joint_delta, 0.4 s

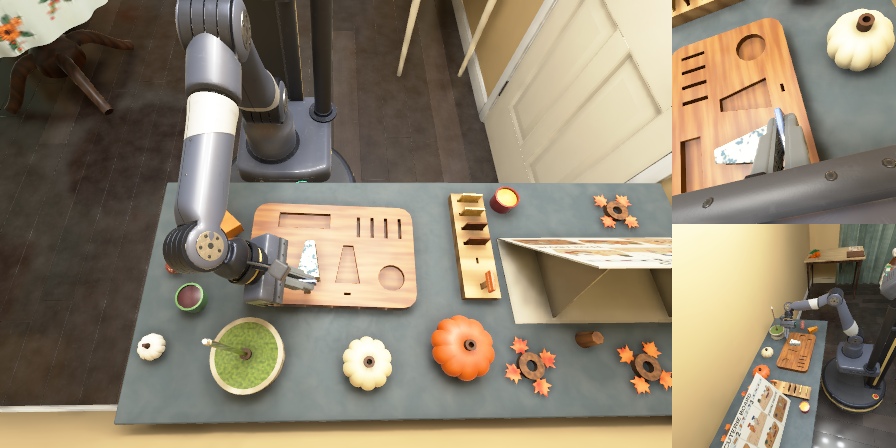R joints 2 32 69 41 81 -98, 560 127 108, 3 65 -76, 100 -4 0, 5. Torso joints 256. Base. Camera 724 166 734, -41 3 -91, 1 100 2

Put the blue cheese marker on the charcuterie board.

R499503505501494496499 B500500500
